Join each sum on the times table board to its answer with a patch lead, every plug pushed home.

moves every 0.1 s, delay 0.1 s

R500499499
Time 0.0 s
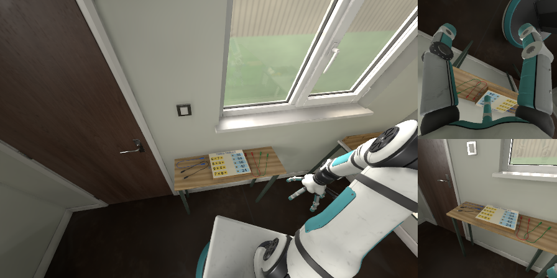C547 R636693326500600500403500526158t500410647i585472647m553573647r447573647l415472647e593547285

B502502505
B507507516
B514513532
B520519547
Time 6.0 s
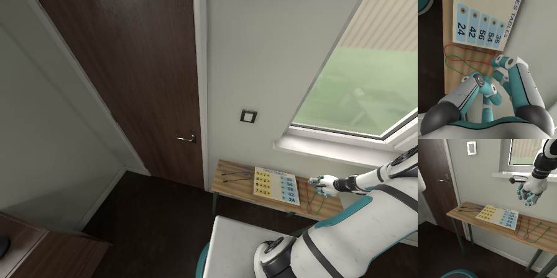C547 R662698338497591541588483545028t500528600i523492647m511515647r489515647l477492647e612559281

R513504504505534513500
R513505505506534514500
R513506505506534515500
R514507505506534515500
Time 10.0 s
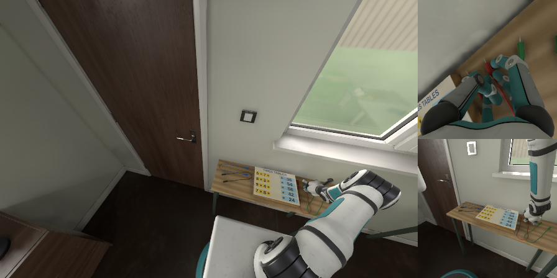C547 R686745360522577560474564428028t500528600i523492647m511515647r489515647l477492647e629609295

R499503499
hold
hold
hold
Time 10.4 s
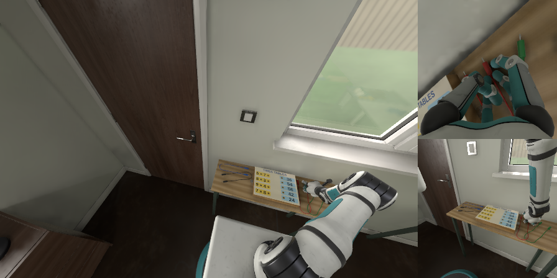C547 R686747360522577560474564428028t500528600i523492647m511515647r489515647l477492647e629610295

R499499500
hold
hold
R499500499
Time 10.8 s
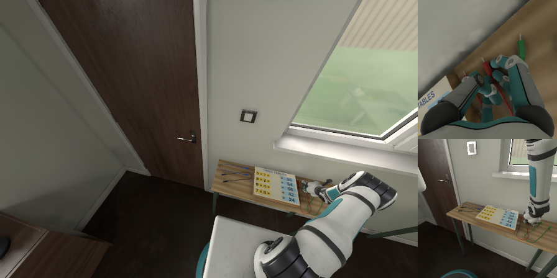C547 R686747360522577560474564428028t500528600i523492647m511515647r489515647l477492647e629610295

hold
hold
Rm497496500r504496500
Rm492490495r508490495
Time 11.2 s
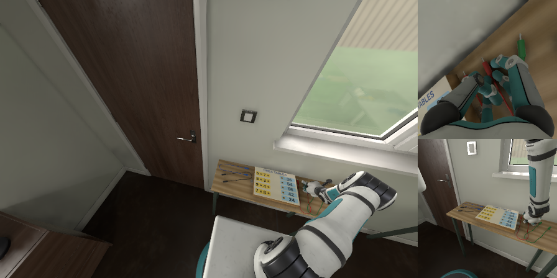C547 R686747360522577560474564428027t500528600i523492647m511515647r489515647l477492647e629610295

Rm492490494r508490494
Rm490489492r509489492
Rm488491491r512491491
Rm486493491r514493491
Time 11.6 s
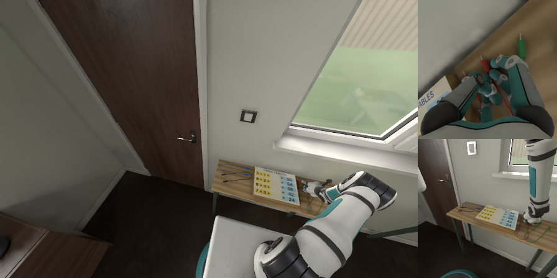C547 R686747360522577560474564428016t500528600i523492647m508505643r492505643l477492647e629610295

Rm484495490r516495490
Rm484495490r516495490
hold
hold
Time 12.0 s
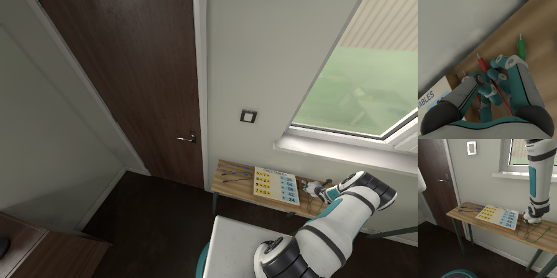C547 R686747360522577560474564428013t500528600i523492647m507502641r493502641l477492647e629610295

hold
Rm501504500r499504500
Rm504506501r496506501
hold
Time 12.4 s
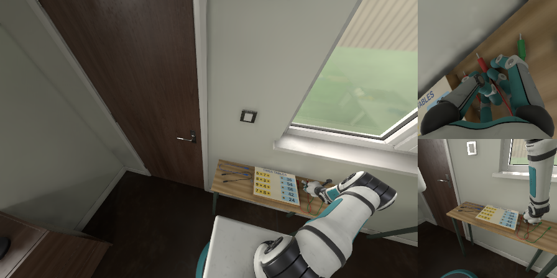C547 R686747360522577560474564428015t500528600i523492647m509503641r491503641l477492647e629610295

Rm504506500r496506500
Rm504508502r496509502
Rm503509504r497509504
Rm500507504r500507504
